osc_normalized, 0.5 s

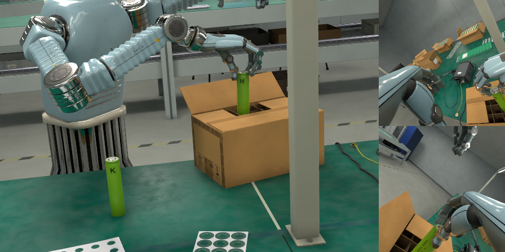R 568 72 259, 8 20 -98, 50 84 21, 26, tips 17 69 127, 25 112 127, 6 112 128, -11 107 123, -28 109 106. L 491 197 425, 0 0 -100, -100 0 0, 108, tips 16 -23 126, 25 -155 127, 6 -155 127, -11 -156 122, -28 -156 103. Camera 1466 -1260 631, -60 74 -30, 79 61 -7

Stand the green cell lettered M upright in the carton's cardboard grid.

[-0.017, 0.001, -0.353, -0.004, -0.029, 0.010, 0.79, 0.000, 0.000, 0.000, 0.000, 0.000, 0.000, 0.000, 0.000, 0.000, 0.000, 0.000, 0.000, 0.000, 0.000, 0.000, 0.000, -0.001, 0.000, 0.000, 0.000, 0.000, -1.00, 0.000, 0.000, 0.000, 0.000, 0.000, 0.000, 0.000, 0.000, 0.000, 0.000, 0.000, 0.000, 0.000, 0.000, 0.000]
